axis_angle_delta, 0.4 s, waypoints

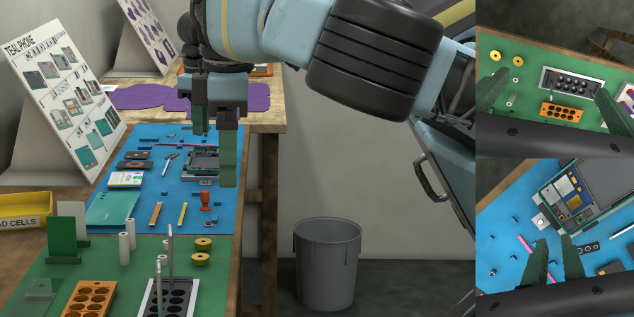R 487 -400 57, -1 1 -100, 38 92 0, 18. L 396 238 182, 1 -1 -100, -4 100 -1, 110. Base. Camera 346 1180 477, 4 -95 -29, -100 -4 0

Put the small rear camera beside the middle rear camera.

right position: 0.0 -6.3 0.0; rotation: -0.01 0.00 -1.00 28.7
left position: 0.0 0.0 0.0; rotation: -0.32 0.95 -0.06 0.5
base: 0.0 0.0 0.0
